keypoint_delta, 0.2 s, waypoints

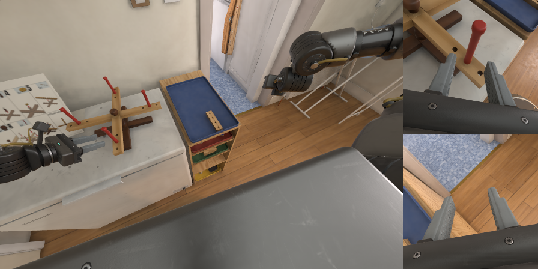R 312 404 523, 15 67 73, 98 0 -20, 46. L -395 455 267, 46 58 67, 82 0 -57, 40. Base. Head -19 57. Camera 1484, 0 84 55, 100 0 0

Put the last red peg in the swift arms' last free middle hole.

R500500500 L487465482500500500500500500 B500500500
